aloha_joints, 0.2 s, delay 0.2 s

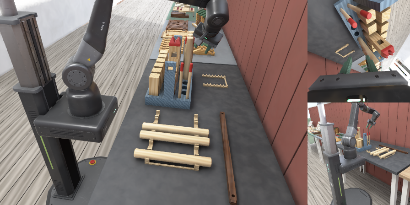R joints -16 33 68 39 79 -58, 556 229 1112, -12 60 -79, -89 29 36, 42. Torso joints 477. Base. Camera 479 -756 1454, -12 82 -56, 99 15 1
[-0.273, 0.573, 1.188, 0.676, 1.374, -1.014, 0.38, 0.477, 0.000, 0.000, 0.000]

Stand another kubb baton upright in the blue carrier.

[-0.221, 0.631, 1.167, 0.511, 1.420, -0.792, 0.38, 0.477, 0.000, 0.000, 0.000]
